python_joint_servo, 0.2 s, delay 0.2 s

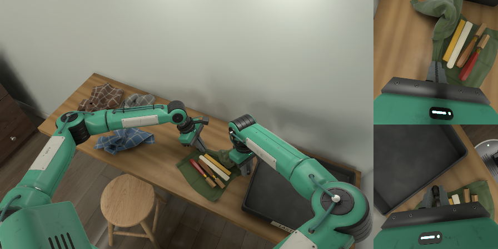R joints 112 24 -125 88 -71 86 -11, 615 -203 64, -15 -30 -94, -90 44 0, 18. L joints 76 25 -81 83 96 -64 -38, 659 -6 17, 1 -55 -84, -100 -1 -1, 4. Torso joints 575. Base. Camera 133 -191 927, 53 26 -80, 44 -90 0
right.servo_j([1.954, 0.423, -2.190, 1.531, -1.239, 1.499, -0.190])
right.gripper.move(0.018)
left.servo_j([1.324, 0.444, -1.406, 1.441, 1.678, -1.116, -0.666])
left.gripper.move(0.004)
torso.move(0.575)
base.move(0.000, 0.000, 0.000)

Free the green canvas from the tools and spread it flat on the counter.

right.servo_j([1.955, 0.423, -2.192, 1.529, -1.240, 1.502, -0.191])
right.gripper.move(0.013)
left.servo_j([1.324, 0.443, -1.413, 1.437, 1.673, -1.120, -0.664])
left.gripper.move(0.007)
